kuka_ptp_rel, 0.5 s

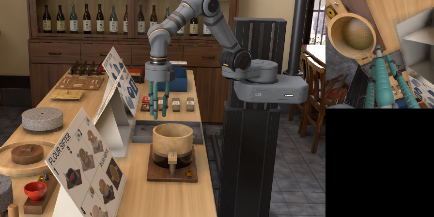R joints 56 -1 29 97 -17 63 -91, 364 -445 176, 1 0 -100, 32 -95 1, 38. Torso joints 768. Base. Camera 2037 -394 772, -95 -2 -32, -3 100 2

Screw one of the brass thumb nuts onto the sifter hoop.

PTP_REL {A1 8.53, A2 -7.02, A3 -1.77, A4 9.16, A5 2.69, A6 -8.85, A7 -44.95}
